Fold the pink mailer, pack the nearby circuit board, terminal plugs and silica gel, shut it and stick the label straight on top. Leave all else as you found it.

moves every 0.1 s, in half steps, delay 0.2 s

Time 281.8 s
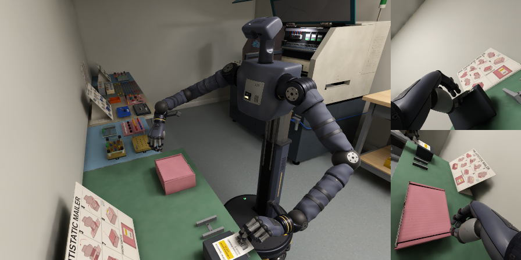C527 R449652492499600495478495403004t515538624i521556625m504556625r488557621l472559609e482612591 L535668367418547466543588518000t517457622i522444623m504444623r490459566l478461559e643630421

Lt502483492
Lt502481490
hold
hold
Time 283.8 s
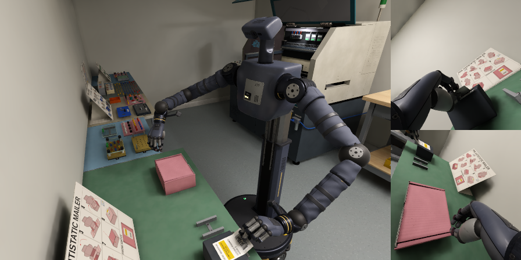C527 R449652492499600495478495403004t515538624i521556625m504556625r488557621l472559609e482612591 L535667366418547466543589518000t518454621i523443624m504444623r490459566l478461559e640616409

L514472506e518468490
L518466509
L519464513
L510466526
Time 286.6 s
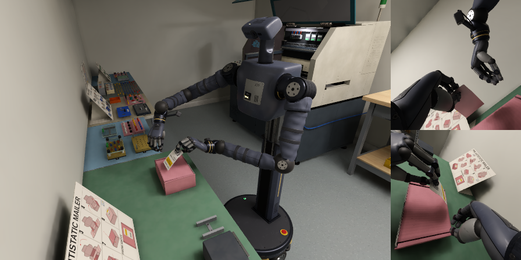C527 R449652492499600495478495403004t515538624i521556625m504556625r488557621l472559609e482612591 L473646475414537464539592504000t518453621i523443624m504445622r490459566l478461559e593652451

L486512530
L492506515
L497504505500500500500
hold
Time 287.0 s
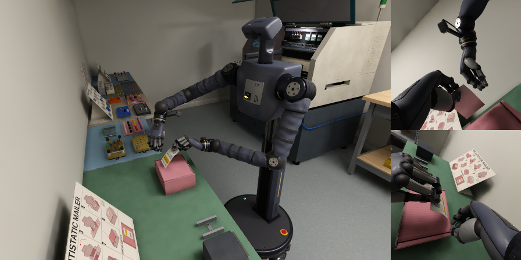C527 R449652492499600495478495403004t515538624i521556625m504556625r488557621l472559609e482612591 L469648482414537465539592504000t518453621i523443624m504445622r490459566l478461559e589652456

hold
hold
L499504498
L499510498500502500500
L499516496500504500500
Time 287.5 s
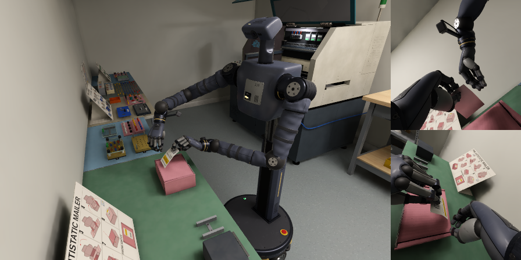C527 R449652492499600495478495403004t515538624i521556625m504556625r488557621l472559609e482612591 L469648482414537465538592504000t518453621i523443624m504445622r490459566l478461559e588652456

L499520496500506500500
L499520498
R502500499 L502520499
R504504492 L507520502
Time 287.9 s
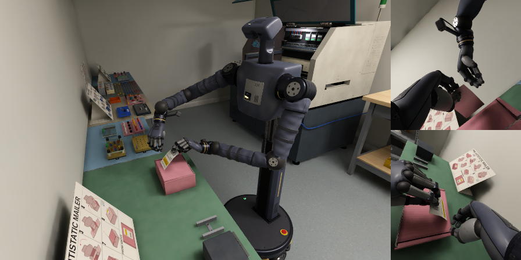C527 R449652492499600495478495403004t515538624i521556625m504556625r488557621l472559609e482612591 L469652482413537467539592502000t518453621i523443624m504445622r490459566l478461559e589652455

R509512482 L512520505
R520524464 L512520505
R528534449 L511520503
R528538445 L511520503
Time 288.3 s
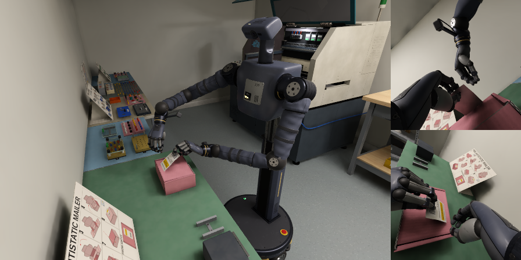C527 R450654489499600495477495403004t515537624i521556625m504556625r488557621l472559609e483614588 L470657482413537467538592502000t518453621i523443624m504445622r490459566l478461559e590653455

R526538452 L509518503
R517532469 L505512503
R508526487 L503508501
R501522497
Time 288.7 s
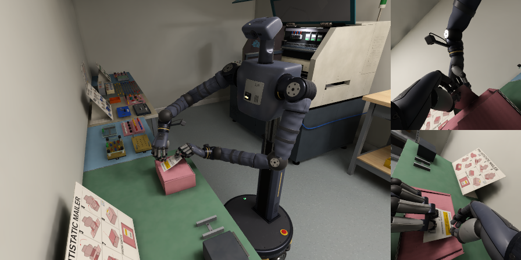C527 R456662478499600495478495403004t515537624i521556625m504556625r488557621l472559609e484619580 L472661483413537467538592502000t518453621i523443624m504445622r490459566l478461559e591653456

R500520500 L501500502
R500516500
R502510499
hold
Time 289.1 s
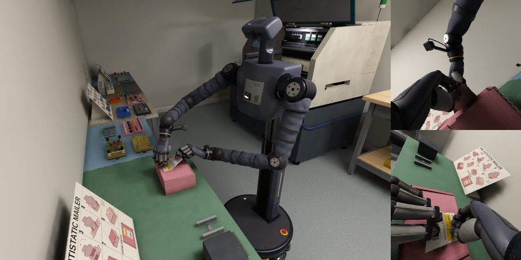C527 R456666477499600495478495403004t515537624i521556625m504556625r488557621l472559609e485620579 L473661483413537467539592502000t518453621i523443624m504445622r490459566l478461559e591653456

Rt501500501
R500510500
hold
Lt499498501i500496500m500496500
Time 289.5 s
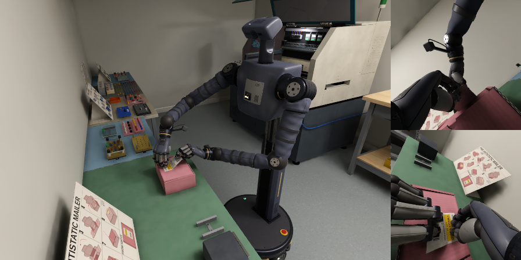C527 R456666477498600495478495403004t515537624i521556625m504556625r488557621l472559609e485620579 L472661483413537467539592502000t518453621i523443624m504445622r490459566l478461559e591653456

Lt500496500i499496500
Lt500493499i499496500m501496500
Lt499496500i498496500m501496500
Lt498500500i498496499m501496499
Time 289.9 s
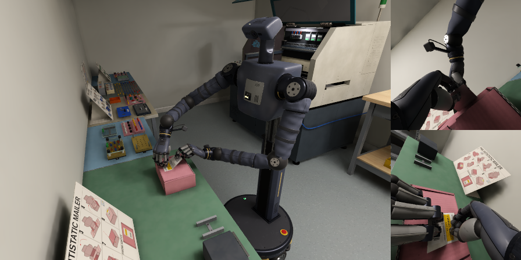C527 R456666477498600495478495403004t515538625i521556625m504556625r488557621l472559609e485620579 L473661483413537467538592502000t517453622i522439624m504441622r490459566l478461559e591653456

Lt497504501i499496499m500496499
Lt496508501i501496499m499496499
Lt496510501i502496499m499496499
Li502496500m500495500
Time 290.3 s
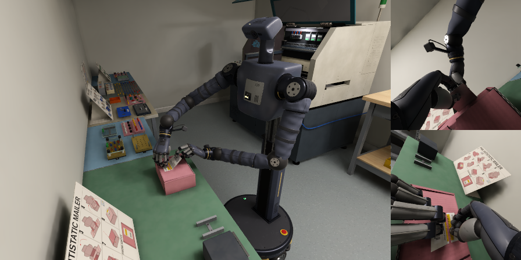C527 R456666477498600495478495403004t515538625i521556625m504556625r488557621l472559609e485620579 L473661483413537467538592502003t516454623i521434623m505436622r490459566l478461559e591653456

Rt500499500 Li501494500m500494500
Rt500498500 Lt499498499i501494500m500494501
Lt499496499i501494500m500494501
Rt500498500 Li501494500m500494500
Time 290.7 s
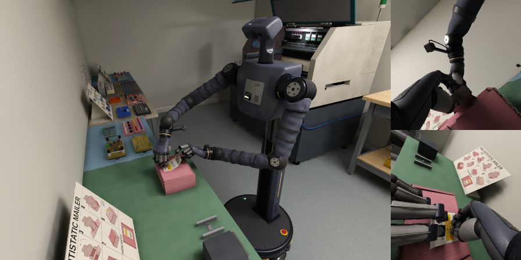C527 R456666477498600495478495403003t515538624i521556625m504556625r488557621l472559609e485620579 L473661483413537467538592502018t514462623i523428623m504430621r490459566l478461559e591653456

Li501493500m500494500
Li501493500m500494500
Lt499499500i501493500m500494501
L502500499i501494499m499494500
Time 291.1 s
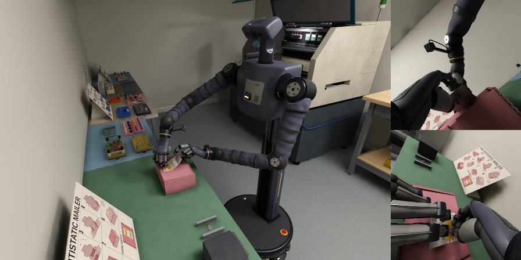C527 R456666477498600495478495403004t515538624i521556625m504556625r488557621l472559609e485620579 L473661483413537467538592502022t514458622i524420623m504422622r490459566l478461559e591653456

Rt500498501 L504500501t499499499i500494499m499494499
L509502503m500496499
L514500506i500498500e508500493
R503510501 L519498507
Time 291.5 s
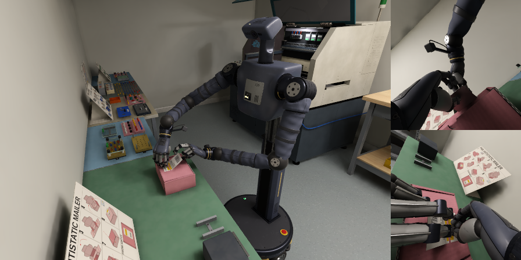C527 R456666477499600495478495403004t515538624i521556625m504556625r488557621l472559609e485620579 L473661483413537467539592502030t514459623i525412622m503415622r490459566l478461559e592653456

L521498508
Rt496499500 L525498513t500496499
Rt494500500 L533498517t500496499
L542498520
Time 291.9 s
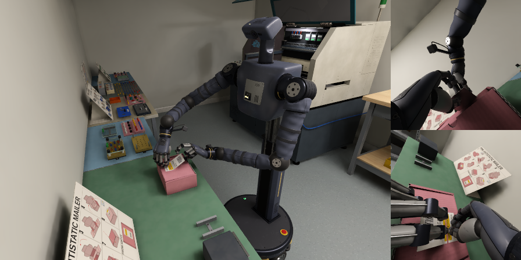C527 R457666477499600495478495403006t519536625i521556625m504556625r488557621l472559609e485620579 L477662484413537467539592502034t513461623i525411622m504414621r490459566l478461559e595654455

Rt494499500 L551498521t500497499
L548500520i499501501m500500501
Rt495498500 L534502514i497503502m500501502
L517502507m500502502
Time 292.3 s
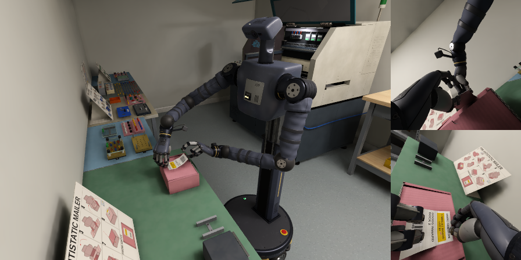C527 R457666477499600495478495403004t516538624i521557625m504556625r488557621l472559609e485620579 L487661489413537467538592502031t513458623i525411622m504414621r490459566l478461559e603655456

L505502503i498503502m500501502
Rt495498501 Li499502501m500500502
Li499501501m500499501
Rt494498501 Li499499501m500499501
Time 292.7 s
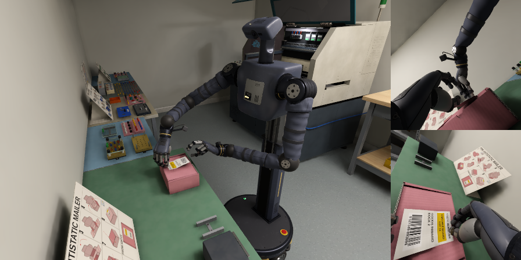C527 R457666477499600495477495403004t516538624i521557625m504556625r488557621l472559609e485620579 L491661490413537467538592502029t513458622i522414624m504415624r490459566l478461559e605656456

hold
hold
Rt496497500i499499500 L495502497
Rt498497500
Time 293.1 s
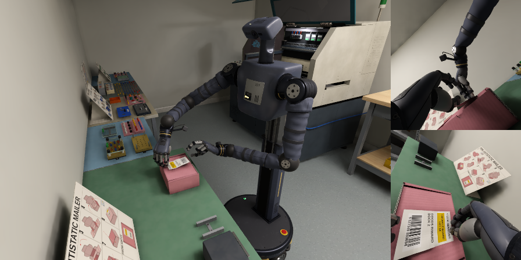C527 R457666477499600495477495403003t513538625i521557625m504556625r488557621l472559609e485620579 L491661490413537467538592502030t513458622i521414625m504413625r490459566l478461559e605656456

hold
Rt499496500i501500500
hold
Rt500496501
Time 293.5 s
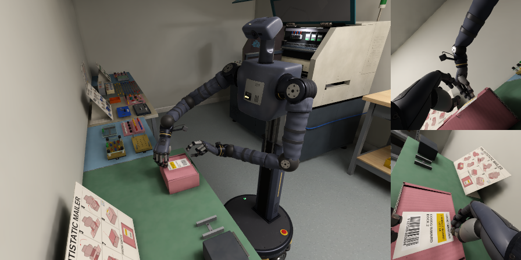C527 R457666477499600495478495403003t513538624i520556625m504556625r488557621l472559609e485620579 L490661490413537467538592502030t513458622i521414625m504413625r490459566l478461559e604656456

L498502501
R499510503t500496501 L504512501504498494500
L511524503509498489500e512502505
Rt501496501 L520538504513496483500e518504511
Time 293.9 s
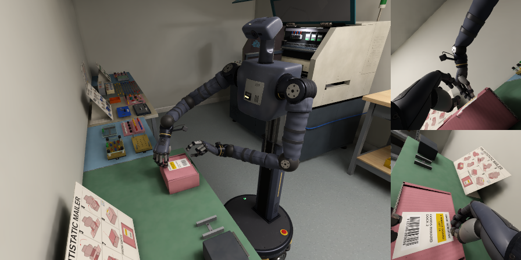C527 R457666477498600495478495403003t513538624i521556625m504556625r488557621l472559609e485620579 L490662490413538467539592503030t513458622i521414625m504413625r490459566l478461559e605656457

L525550505518494477500e528506521
Rt501496502 L527554506519492475500e529506524
L525552505518494477500
L511544501513496483500
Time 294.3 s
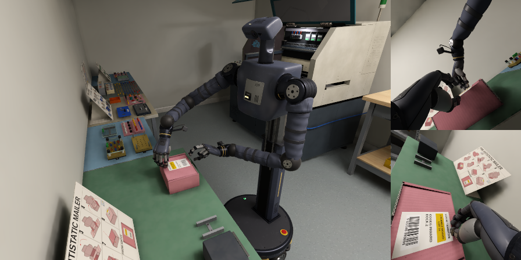C527 R456666477498600495478495403004t514538624i521556625m504556625r488557621l472559609e485620579 L495671491421553470551585515030t513458622i521414625m504413625r490459566l478461559e610657460

L496534495507496489500
Rt501495501 L487524494503498495500
R503512501 L486518494
R509512501 L490510495
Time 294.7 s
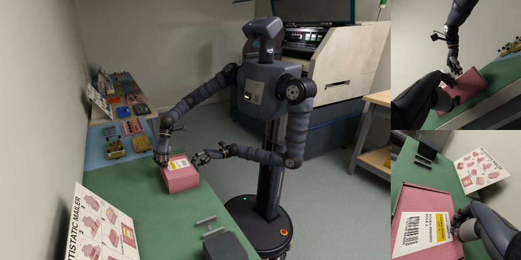C527 R456666477498600495478494403003t514538624i521556625m504556625r488557621l472559609e485620579 L497681491428564472559577523030t513458622i521414625m504413625r490459566l478461559e611657463

R517510501t502495501 L495504497i500499500
R523510501 Li501497500m500499500
R527510500t504495502 Li501496500m501499500
R530510501499502498500 Li502494500m501498500
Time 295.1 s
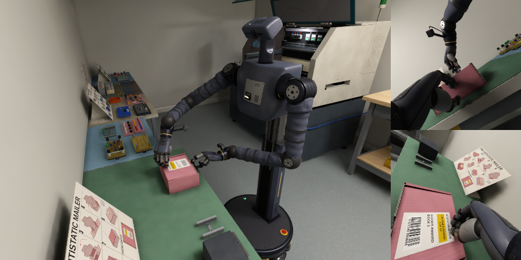C527 R458666477498600495478494403004t513537624i521556625m504556625r488557621l472559609e485621580 L496682491428564472559577523029t513458622i521415625m504414625r490459566l478461559e610657463

R533510504 Li502493500
R537512509t506499501 Li502492499m500498500
R537512511t507500500
R536510514502500499500t506499500 Li500493499m499500500
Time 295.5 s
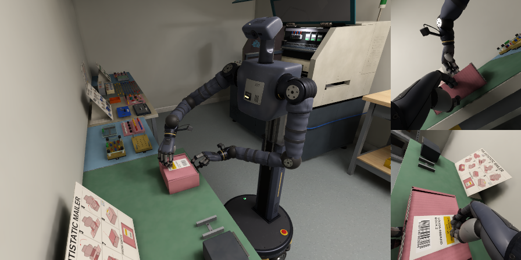C527 R465666477498600494477494403007t513535625i521556625m504556625r488557621l472559609e487622582 L496683491428564472559577523030t513458622i521414626m505412625r490459566l478461559e610657463

R536510514t505498500 Li499494500m499502500
R534508514 Li498496500
R534506514t502497501 Li498497500
R536506514t501497501 Li498498500
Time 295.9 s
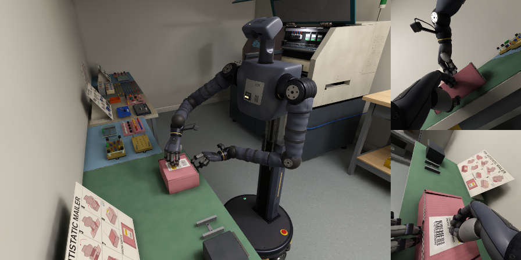C527 R472667480498600495477494403003t517538624i521556625m504556625r488557621l472559609e488624585 L496683491428564472560577523030t513458622i521412625m504413625r490459566l478461559e610657463

R535506512t500497501 Li499499500m500499500
R528506510t499497501
R520504508 Li501499500
R511504507t499496501 Li502499500
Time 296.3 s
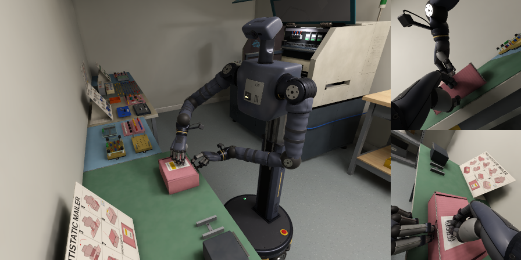C527 R479667482498600495477494403003t517538624i521556625m504556625r488557621l472559609e490625588 L496683491428564472560577523030t513458622i520413625m504413625r490459566l478461559e610657463

Li502499500
Rt499497501 Li502499500
Li502498500
Li501498500
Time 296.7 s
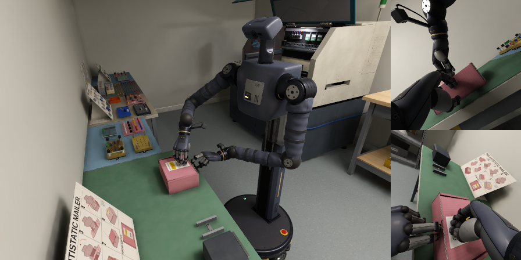C527 R481667483498600495477494403004t516537625i521556625m504556625r488557621l472559609e490625589 L496682490428564472559577523030t513458622i522414625m504413625r490459566l478461559e610657463

Rt499493500i500504500m500504500r500503500l500504500 L500500500t501516502i501510500m503510500
R498496501t499483500i500513500m500512500r500510500l501509500 L508500504t502534502i502502500m503501500
R499486503t499471499i500520500m500518500r500516500l498518500 L520498508t501540501i501491500m502491500
R499462504t500470498i500524500m500520500r500520501l500519501e487480504 L537488516t501534500i500483500m500482500
R497444509t500485499m500517500l500515500 L552482519t500526499i500486500m500487500
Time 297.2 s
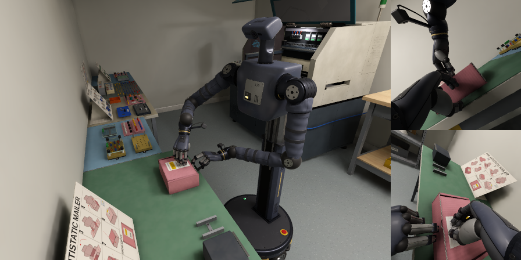C527 R481666483499600495477495403030t515522625i521568626m504567625r488566621l472569609e490625589 L497682491428564472559577523054t515483625i524415626m506414625r490459566l478461559e611657463

R492432520t500497500r500512500l502508500 L556460509t500510499
R485430532l501506499 L552446492501502497500t500501500
R475436552 L540442460501504496500e544486452
R465442568 L526442431501504496500e534480430
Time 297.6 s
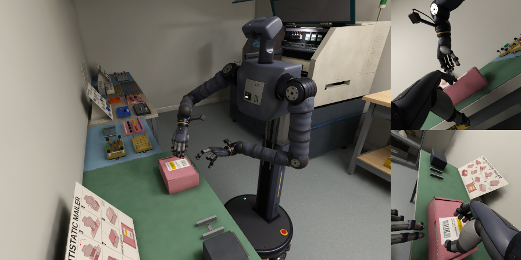C527 R479652488498600495477495403061t515508624i521584625m504584625r488584622l473585610e486618593 L509674493429565473560576523091t515507624i524401626m506401625r490459566l478461559e622656461

R459446576 L518442419503506495500
R459450576 L515442415503506495500
R464454570 L517442415503506495500
R471462560 L515446417503506495500
